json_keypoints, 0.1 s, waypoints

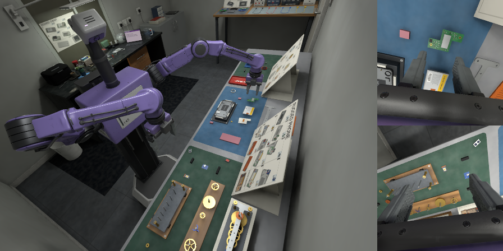R 419 -68 259, 0 0 -100, 0 100 0, 94. L 515 619 81, -1 -1 -100, 98 22 -1, 46. Base. Camera 836 -328 801, -50 49 -71, 79 60 -14
{"right": {"points": [418.6, -68.0, 378.9, 418.8, -125.0, 258.8, 418.9, -11.0, 258.9]}, "left": {"points": [516.1, 619.8, 201.2, 547.5, 625.9, 80.9, 483.1, 611.3, 81.5]}, "base": [0.0, 0.0, 0.000]}

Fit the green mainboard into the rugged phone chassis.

{"right": {"points": [418.6, -68.3, 378.8, 418.7, -125.3, 258.8, 418.8, -11.3, 258.8]}, "left": {"points": [518.9, 632.3, 183.2, 551.0, 637.7, 63.1, 485.8, 627.2, 63.3]}, "base": [0.1, 0.0, 0.000]}
